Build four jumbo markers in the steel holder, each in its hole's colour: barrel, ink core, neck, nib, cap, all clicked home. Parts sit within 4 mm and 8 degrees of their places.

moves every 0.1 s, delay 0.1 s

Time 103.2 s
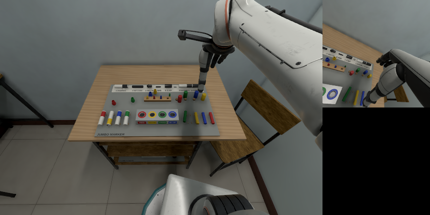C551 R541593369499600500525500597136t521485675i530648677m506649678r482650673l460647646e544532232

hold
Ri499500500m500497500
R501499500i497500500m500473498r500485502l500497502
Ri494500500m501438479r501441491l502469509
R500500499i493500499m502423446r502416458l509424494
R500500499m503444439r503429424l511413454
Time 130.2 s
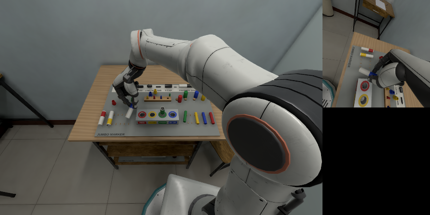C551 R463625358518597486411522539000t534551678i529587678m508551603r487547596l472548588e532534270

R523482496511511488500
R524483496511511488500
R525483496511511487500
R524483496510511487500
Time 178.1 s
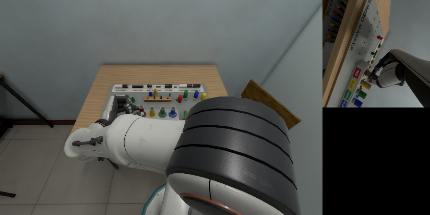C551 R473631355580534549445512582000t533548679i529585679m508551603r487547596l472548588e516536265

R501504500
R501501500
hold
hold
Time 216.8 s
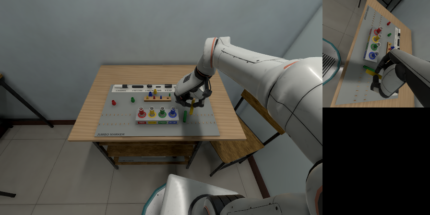C551 R534627356541591501417537541000t525552654i526581656m509564589r486560580l469559573e544531246

R480486499511508487500
R479488498511508488500
R478490499512508488500
R478490499513507488500
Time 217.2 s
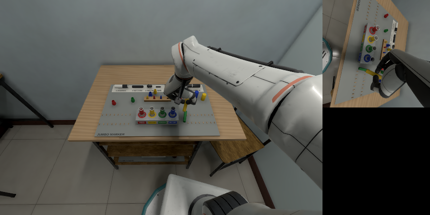C551 R525621355559581508431544557000t525552654i526581656m509564589r486560580l469559573e547531240

R478491499513507489500
R478492499513507489500
R478493499513507489500
R478494499514507489500
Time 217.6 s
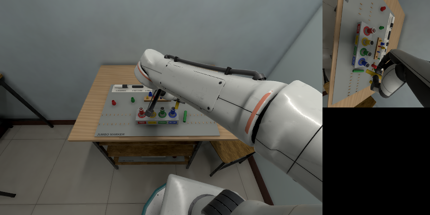C551 R516617355573567515446542573000t525552654i526581656m509564589r486560580l469559573e547531243

R478495499514507490500
R478496499514507490500
R478497500514507490500
R478498500514507490500
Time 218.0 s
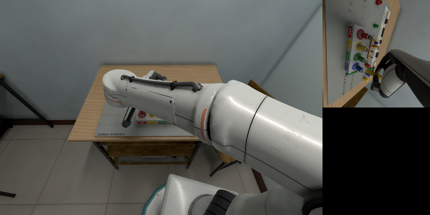C551 R507614355584551519460532586000t525552654i526581656m509564589r486560580l469559573e541531251

R478500499514507490500
R478501499515508491500
R478502500515508491500
R481504501513508492500
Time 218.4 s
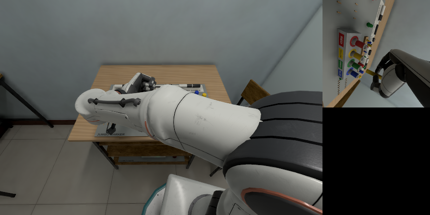C551 R497612355591536520473516595000t525552654i526581656m509564589r486560580l469559573e526533260

R485507500511507493500
R491507500508505495500
R496506500504503496500
R500504500502502498500
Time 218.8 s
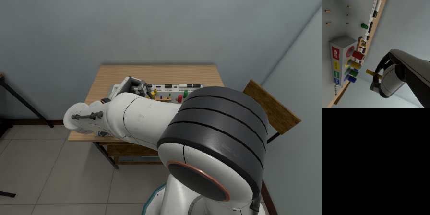C551 R492613358596524516484501599000t525552654i526581656m509564589r486560580l469559573e514538271

R501503500
hold
hold
hold
